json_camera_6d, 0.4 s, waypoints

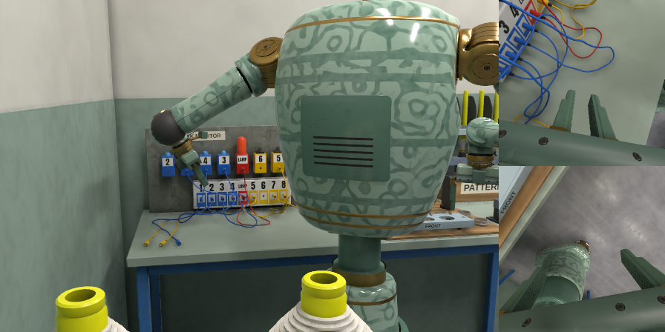R 638 118 1287, 1 99 17, 89 6 -45, 110. L -154 52 1536, 47 83 32, 33 17 -93, 21. Base. Camera 470, -1 -99 -17
{"right": {"position": [0.638, 0.118, 1.287], "rotation": [0.451, -0.153, 0.879, 0.892, 0.065, -0.447], "gripper": 0.110}, "left": {"position": [-0.154, 0.052, 1.536], "rotation": [0.822, -0.537, 0.192, 0.330, 0.173, -0.928], "gripper": 0.021}, "base": [0.000, 0.000, 0.000]}

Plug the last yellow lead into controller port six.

{"right": {"position": [0.638, 0.117, 1.287], "rotation": [0.451, -0.153, 0.879, 0.892, 0.064, -0.447], "gripper": 0.110}, "left": {"position": [-0.184, 0.083, 1.490], "rotation": [0.806, -0.432, -0.405, -0.368, 0.170, -0.914], "gripper": 0.021}, "base": [0.000, 0.000, 0.000]}
